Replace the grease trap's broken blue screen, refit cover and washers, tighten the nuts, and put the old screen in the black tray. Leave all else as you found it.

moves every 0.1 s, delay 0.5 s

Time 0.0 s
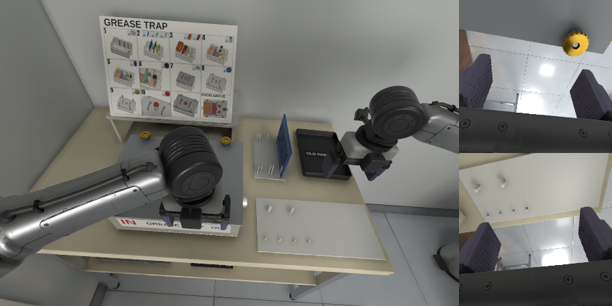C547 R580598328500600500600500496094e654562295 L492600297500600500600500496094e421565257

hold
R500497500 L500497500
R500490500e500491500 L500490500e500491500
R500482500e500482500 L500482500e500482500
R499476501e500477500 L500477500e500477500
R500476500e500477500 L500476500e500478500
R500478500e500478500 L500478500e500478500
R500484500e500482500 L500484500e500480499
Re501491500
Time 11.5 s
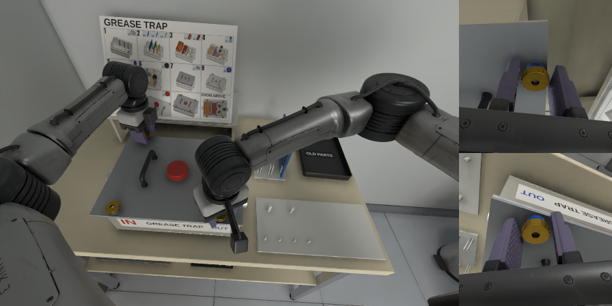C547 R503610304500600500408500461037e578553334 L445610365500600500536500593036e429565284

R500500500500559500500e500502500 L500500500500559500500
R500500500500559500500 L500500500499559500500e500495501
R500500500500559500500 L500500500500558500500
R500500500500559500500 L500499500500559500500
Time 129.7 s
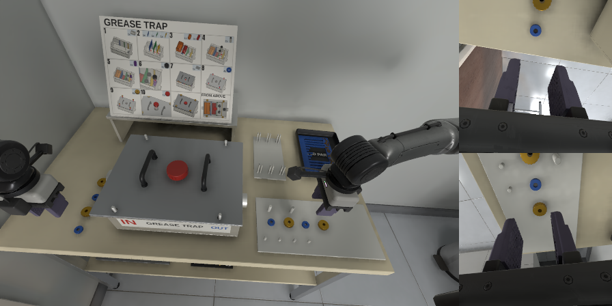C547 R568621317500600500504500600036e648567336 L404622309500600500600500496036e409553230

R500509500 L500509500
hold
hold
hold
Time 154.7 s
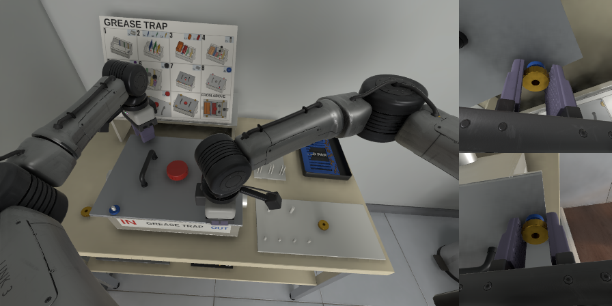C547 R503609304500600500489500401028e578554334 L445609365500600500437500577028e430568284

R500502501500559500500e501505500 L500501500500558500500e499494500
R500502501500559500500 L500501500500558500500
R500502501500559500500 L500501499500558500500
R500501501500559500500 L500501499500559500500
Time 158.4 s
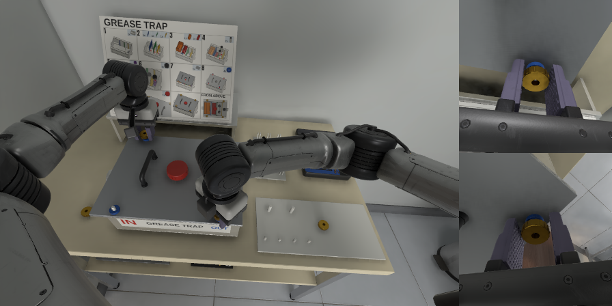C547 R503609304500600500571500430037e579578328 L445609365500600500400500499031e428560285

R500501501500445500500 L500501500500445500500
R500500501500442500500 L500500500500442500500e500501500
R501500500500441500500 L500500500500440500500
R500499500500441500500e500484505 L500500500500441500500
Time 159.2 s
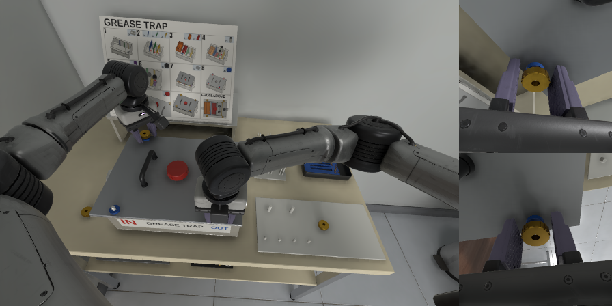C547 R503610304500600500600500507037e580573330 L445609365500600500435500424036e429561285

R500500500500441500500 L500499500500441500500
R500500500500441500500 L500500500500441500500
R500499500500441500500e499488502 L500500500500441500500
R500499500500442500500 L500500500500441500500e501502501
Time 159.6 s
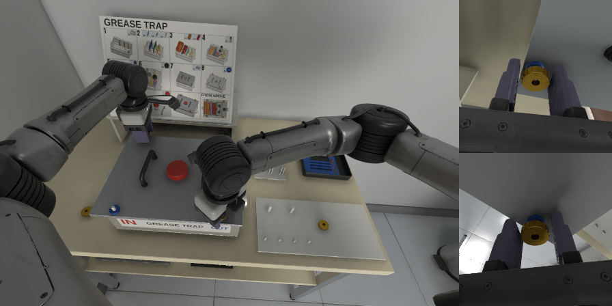C547 R503610304500600500559500581037e580568332 L445609365500600500517500401036e429562284

R500500500500441500500 L500500500500441500500
R500500500500441500500 L500500500500441499500
R500500500500441500500 L500500500500441499500e500501499
R500500500500441500500 L500500500500441500500
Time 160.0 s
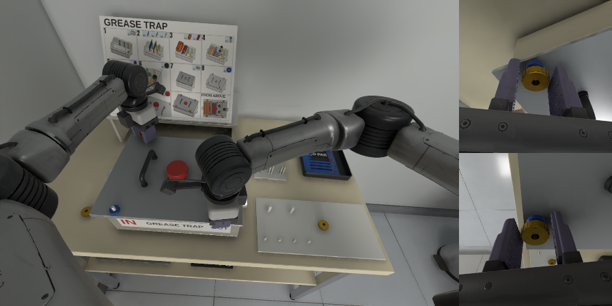C547 R503610304500600500476500597037e580564333 L445609365500600500587500450036e429563284

R500500501500441500500 L500500500500441500500
R500500500500441500500 L500500499500441500500
R500500500500441500500 L500500500500440500500
R500499500500441500500e500491501 L500500500500441500500
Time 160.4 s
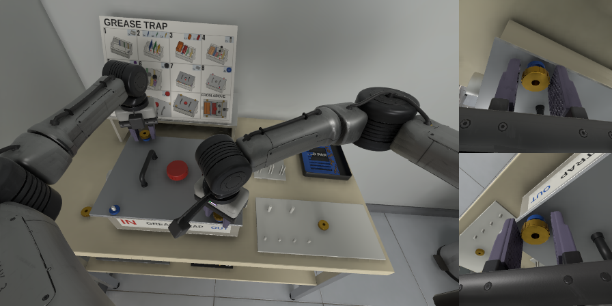C547 R503609304500600500410500544037e579560334 L445609365500600500594500534036e429565284

R500499500500441500500 L500500500500441500500
R500500500500441500500 L500499500500441500500e501503500
R500500499500441500500 L500500500500441500500
R500500500500443500464 L500500500500443500464
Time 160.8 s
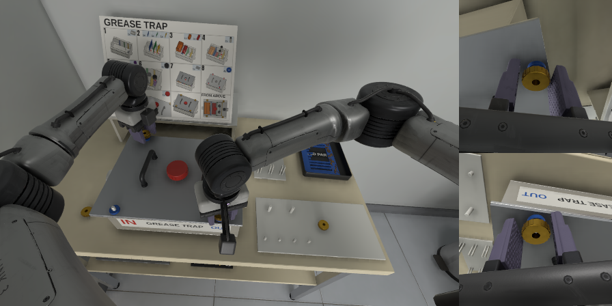C547 R503609304500600500409500459037e579557334 L445609364500600500533500594036e430566284

R500500500500461500500 L500501500500461500500e500501500
R500500500500484500500 L500500500500483500500
hold
hold
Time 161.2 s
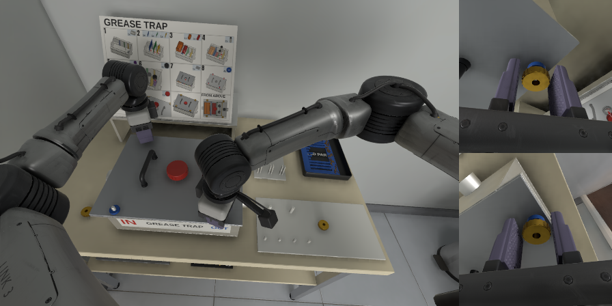C547 R503609304500600500472500404037e578554334 L445609365500600500449500586036e430569284

hold
R500500501500502500500 L500499500500502500500
R500500501500520500500 L500499500500520500500
R500500501500543500500e500500500 L500499500500543500500
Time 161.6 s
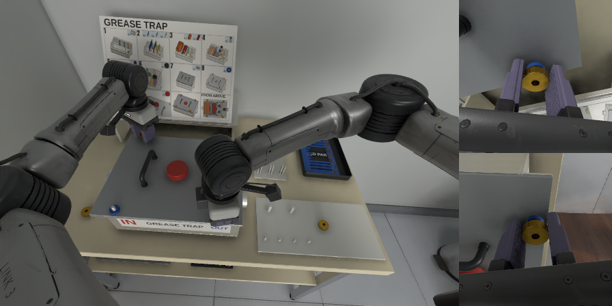C547 R503609304500600500518500402028e578553334 L445609365500600500416500554028e431569284

R499500501500555500500 L500499500500556500500
R499500501500559500500 L500499500500559500500
R499500501500560500500 L500499500500559500500
R500500501500560500500 L500499500500560500500
R500500501500560500500 L500499500500560500500e498493500
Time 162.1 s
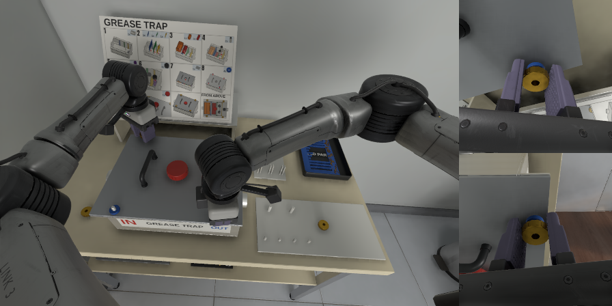C547 R503609304500600500506500400028e578554334 L445609365500600500423500563027e431569284

R500500501500559500500 L500499500500559500500
R500500501500559500500e501504500 L500499499500559500500
R500500501500559500500 L500499499500560500500
R500500501500560500500 L500499499500559500500
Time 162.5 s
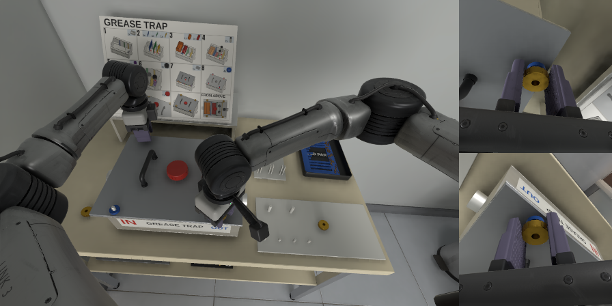C547 R503609304500600500430500428028e579555334 L445609365500600500495500600027e430568284

R500500502500560500500 L500499499500559500500e498493500
R500500501500559499500 L500499499500559500500
R501500501500559499500 L500499499500559500500
R501500501500559500500e500506499 L500499499500559500500
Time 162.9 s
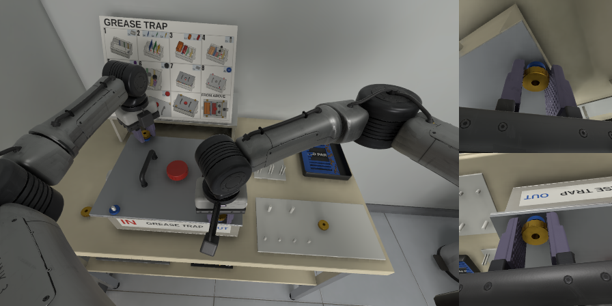C547 R503609304500600500400500508028e579558334 L445609365500600500574500567027e430566284

R501500501500559500500 L500499499500559500500
R501500501500559500500 L500499499500559500500
R501500501500559500500 L500499499500559500500e499496500
R501500501500560500500 L500499499500559500500
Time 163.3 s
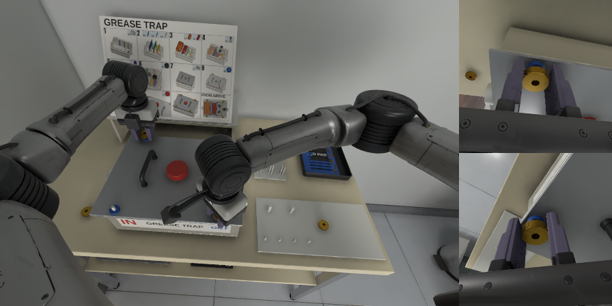C547 R503609304500600500442500582028e579561333 L445609365500600500599500486027e429564284

R501500501500560500500 L500499500500560500500
R501500500500559500500e500510498 L500499500500559500500e500495500
R501500500500559500500 L500499500500559500500
R500500500500559500500 L500499500500559500500
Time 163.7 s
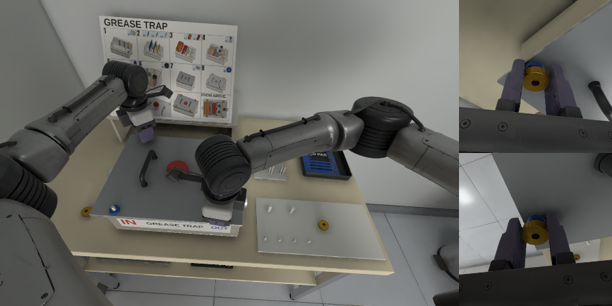C547 R503609304500600500526500597028e579565333 L445609365500600500553500415027e429563284

R500500500500559500500 L500499500500559500500
R500500500500559500500e500513496 L500499500500559500500e500495499
R500500500500558500500 L500499500500558500500
R500500500500539500500 L500499500500540500500
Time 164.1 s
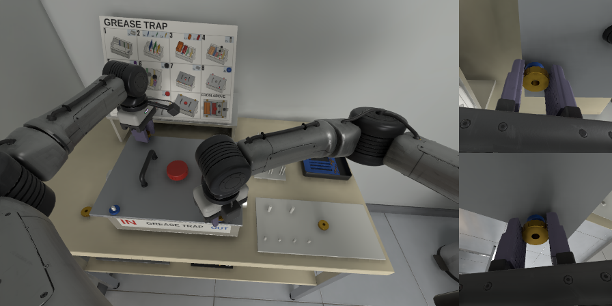C547 R503610304500600500591500542028e580569332 L445609365500600500469500405027e429561285

R500500500500517500500 L500499500500517500500
hold
hold
R500500500500499500510 L500499500500500500510
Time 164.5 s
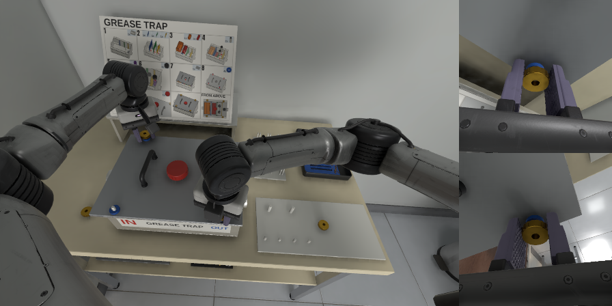C547 R503610304500600500590500457028e580575330 L445609365500600500407500463027e429560285

R500500500500500500508 L500499500500500500508
hold
hold
R500500500500498500500 L500500500500498500500
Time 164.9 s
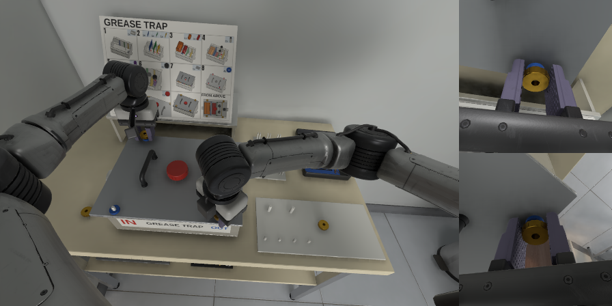C547 R503610304500600500570500428028e580578329 L445609365500600500400500498027e429560285

R500500500500480500500 L500501500500480500500
R500500500500457500500 L500501500500457500500
R500499501500444500500e500483506 L500500500500445500500e500500499
R500499501499441500500 L500500500500442500500
R500500500499441500500 L500499500500440500500
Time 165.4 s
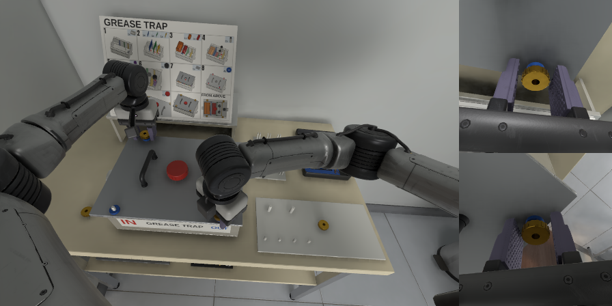C547 R503610304500600500570500428036e580578329 L445609365500600500400500498037e429560285

R500500500500441500500 L500500499500441500500
R500499500500441500500 L500501499500441500500
R500500500500441500500e499486504 L500500500500441500500e500501500
R500500500500441500500 L500500501500441500500
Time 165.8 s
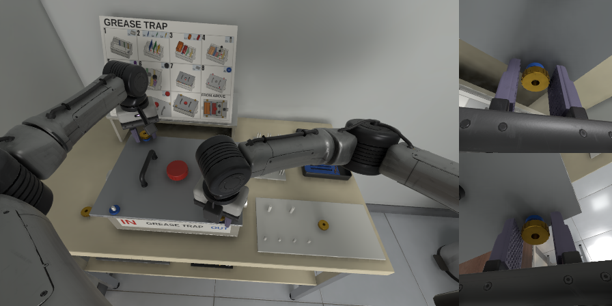C547 R503610304500600500596500473036e580574330 L446609365500600500414500449035e429560285

R500500500500441500500 L500499501500441500500
R500500500500441500500 L500500500500441500500
R500500500500441500500 L500500499500441500500e500501500
R500499500500441500500 L500500500499440500500
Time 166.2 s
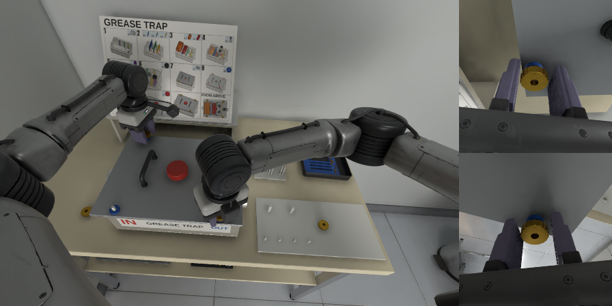C547 R503609304500600500583500556036e580569332 L445609364500600500484500401035e429562284

R500500500500441500500 L500500500500441500500
R500500500500441500500 L500501500500441500500
R500500500500441500500e499490501 L500500500500441500500e500501499
R500500500500441500500 L500500500500441500500
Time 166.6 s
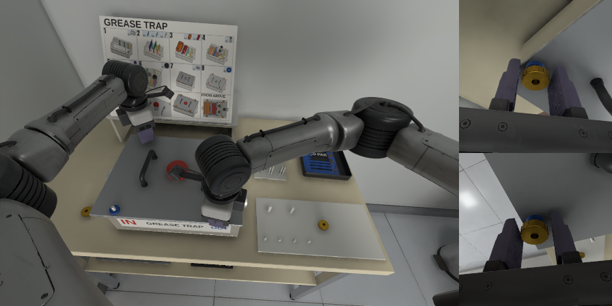C547 R503610304500600500510500600036e579564333 L445609365500600500566500424035e429563284

R500500500500441500500 L500499500500441500500
R500499500500441500500 L501500500500441500500
R500500500499441500500 L500500500500441500500
R500500500500441500500e499492500 L500500500500441500500e501504500
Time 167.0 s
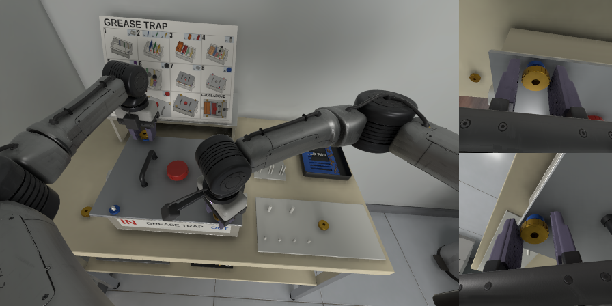C547 R503610304500600500430500571036e579561333 L445609364500600500600500503035e429565284

R500500500500441500500 L499500500500441500500
R500500500500440500500 L500500500500441500500
R500500500500441500500 L500501500500441500500e501503500
R500500499500441500500 L500500500500441500500
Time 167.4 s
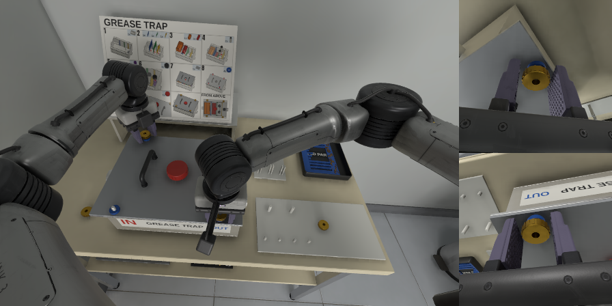C547 R503609304500600500400500492036e579557334 L445609364500600500562500578035e430566284

R499500500500443500464 L500499500500443500464
R500500500500460500500 L500500500500460500500
R500499500500484500500 L501500500500484500500
R500500500 L500500500500497500500
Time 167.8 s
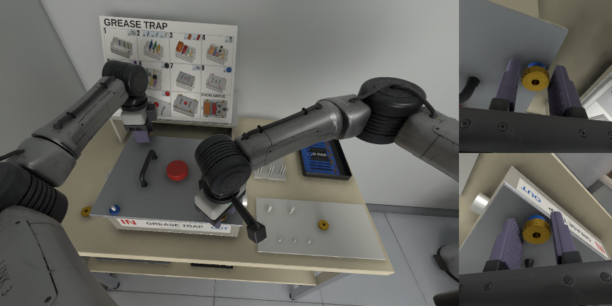C547 R503610304500600500443500418036e579555334 L445609365500600500480500598035e430568284

hold
hold
R500500501500502500500 L500500500500502500500
R500500501500519500500 L500500500500520500500
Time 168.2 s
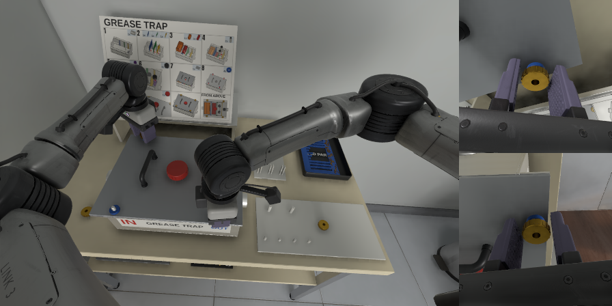C547 R503609304500600500515500401035e578553334 L445609365500600500418500557035e431570284

R500500501500543500500e500500500 L500500500500543500500e498494500
R500500501500556500500 L500501500500556500500
R500500501500559500500 L500501500500558500500
R500500501500560500500 L500501500500559500500
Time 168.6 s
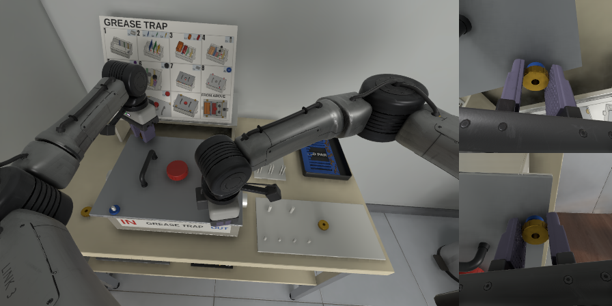C547 R503609304500600500518500402028e578553334 L445609365500600500416500554027e431570284

R500500501500560500500 L500501500500559500500e498494500
R500500501500560500500 L500501500500559500500
R500500501500560500500e501504500 L500501499500559500500
R500500501500560500500 L500501499500560500500
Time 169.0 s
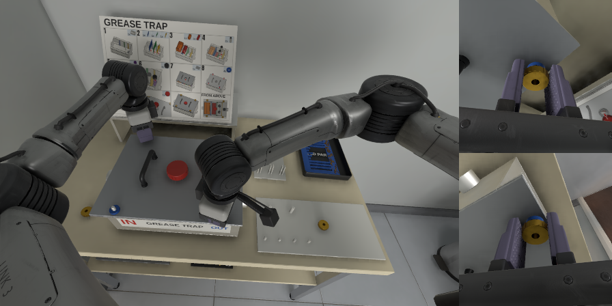C547 R503610304500600500457500410028e578554334 L445609365500600500464500593027e430568284

R500500501500559500500 L500501499500559500500
R500500501500559500500 L500501499500559500500
R500500501500560500500 L500501499500559500500e498494500
R500500501500560500500e502506500 L500501499500559500500
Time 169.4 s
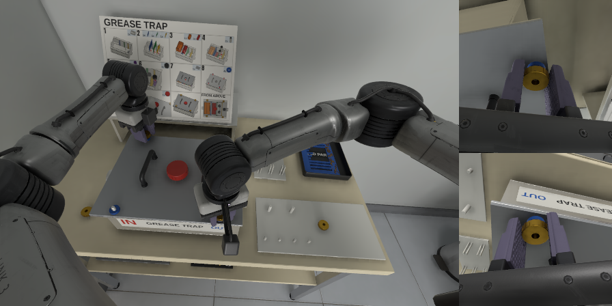C547 R503610304500600500403500475028e579557334 L445609365500600500549500587027e430566285

R500500501500559500500 L500501499500559500500
R500500501500560500500 L500501499500560500500
R501500501500560500500 L500500499500559500500
R501500501500559500500e501507499 L500500499500559500500
